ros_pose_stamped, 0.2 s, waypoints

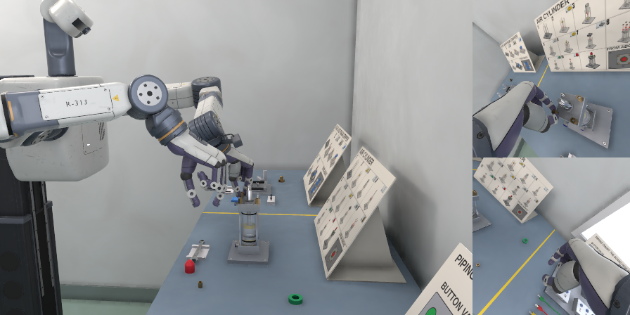R 500 -370 273, 0 0 -100, 98 17 0, 12, tips 15 28 124, 16 66 126, 7 44 74, -10 40 66, -22 39 60. L 536 24 175, 2 1 -100, -69 -72 -2, 0, tips 15 -36 124, 16 -56 125, 7 -45 63, -10 -43 56, -22 -42 51. Base. Camera 629 -1146 517, -9 98 -20, 100 9 -1
right_pose: {position: {x: 0.5002, y: -0.3700, z: 0.2730}, orientation: {x: -0.643, y: -0.766, z: 0.001, w: 0.002}}
right_gripper: {position: 0.0119}
right_thumb: {thumb_x: 0.0151, thumb_y: 0.0278, thumb_z: 0.1242}
right_index: {index_x: 0.0155, index_y: 0.0659, index_z: 0.1256}
right_middle: {middle_x: 0.0065, middle_y: 0.0436, middle_z: 0.0738}
right_ring: {ring_x: -0.0103, ring_y: 0.0403, ring_z: 0.0656}
right_little: {little_x: -0.0215, little_y: 0.0390, little_z: 0.0597}
left_pose: {position: {x: 0.5364, y: 0.0236, z: 0.1748}, orientation: {x: -0.928, y: 0.373, z: -0.006, w: 0.010}}
left_gripper: {position: 0.0000}
left_thumb: {thumb_x: 0.0153, thumb_y: -0.0358, thumb_z: 0.1238}
left_index: {index_x: 0.0163, index_y: -0.0559, index_z: 0.1253}
left_middle: {middle_x: 0.0066, middle_y: -0.0453, middle_z: 0.0626}
left_ring: {ring_x: -0.0104, ring_y: -0.0434, ring_z: 0.0557}
left_little: {little_x: -0.0220, little_y: -0.0416, little_z: 0.0511}
base: {forward: 0.0000, left: 0.0000, turn_left: 0.000}

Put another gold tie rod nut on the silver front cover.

right_pose: {position: {x: 0.5006, y: -0.3701, z: 0.2730}, orientation: {x: -0.642, y: -0.766, z: 0.001, w: 0.002}}
right_gripper: {position: 0.0112}
right_thumb: {thumb_x: 0.0150, thumb_y: 0.0277, thumb_z: 0.1242}
right_index: {index_x: 0.0154, index_y: 0.0658, index_z: 0.1255}
right_middle: {middle_x: 0.0065, middle_y: 0.0431, middle_z: 0.0733}
right_ring: {ring_x: -0.0103, ring_y: 0.0403, ring_z: 0.0657}
right_little: {little_x: -0.0212, little_y: 0.0390, little_z: 0.0597}
left_pose: {position: {x: 0.5364, y: 0.0231, z: 0.1746}, orientation: {x: -0.832, y: 0.554, z: 0.000, w: 0.001}}
left_gripper: {position: 0.0001}
left_thumb: {thumb_x: 0.0171, thumb_y: -0.0458, thumb_z: 0.1208}
left_index: {index_x: 0.0180, index_y: -0.0451, index_z: 0.1215}
left_middle: {middle_x: 0.0066, middle_y: -0.0452, middle_z: 0.0624}
left_ring: {ring_x: -0.0102, ring_y: -0.0429, ring_z: 0.0557}
left_little: {little_x: -0.0216, little_y: -0.0416, little_z: 0.0513}
base: {forward: 0.0000, left: 0.0002, turn_left: 0.000}
